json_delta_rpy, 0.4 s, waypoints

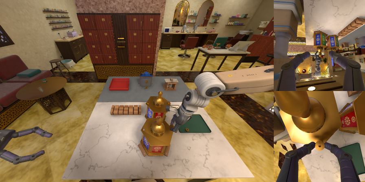R 348 -256 219, 7 16 -98, 87 -49 -2, 19, tips 0 -17 146, 0 19 146. L 304 328 320, 9 -82 -57, 99 11 0, 49, tips 0 33 146, 0 -32 147. Base. Camera 100 -12 707, 77 -12 -63, -15 -99 0

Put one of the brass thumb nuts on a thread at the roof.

{"right": {"position": {"x": -0.5, "y": 0.1, "z": -12.5}, "grip": 0.04, "thumb": {"thumb_x": 0.0, "thumb_y": 10.6, "thumb_z": -3.8}, "index": {"index_x": 0.0, "index_y": -15.3, "index_z": -5.8}}, "left": {"position": {"x": 0.0, "y": 0.1, "z": 0.0}, "thumb": {"thumb_x": 0.0, "thumb_y": 0.4, "thumb_z": -0.5}, "index": {"index_x": 0.0, "index_y": -1.1, "index_z": -0.4}}}
